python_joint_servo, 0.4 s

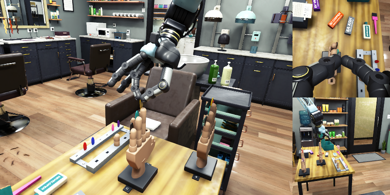R joints -23 37 -47 114 67 72 -65, 660 18 292, 10 57 -81, 99 1 13, 0, tips 0 -11 175, 30 94 177, 0 9 177, -30 94 176. Torso joints 611. Base. Camera 377 466 493, 48 -80 -37, -85 -53 5
arm.servo_j([-0.398, 0.642, -0.821, 1.988, 1.173, 1.248, -1.140])
arm.gripper.move(0.000)
arm.move_thumb(0.000, -0.011, 0.175)
arm.move_index(0.030, 0.094, 0.177)
arm.move_middle(0.000, 0.009, 0.177)
arm.move_ring(-0.030, 0.094, 0.176)
torso.move(0.611)
base.move(0.000, 0.000, 0.000)

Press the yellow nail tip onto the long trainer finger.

arm.servo_j([-0.391, 0.650, -0.813, 1.997, 1.182, 1.240, -1.155])
arm.move_thumb(0.000, 0.008, 0.166)
arm.move_middle(0.000, -0.022, 0.160)
arm.move_ring(-0.030, 0.095, 0.176)
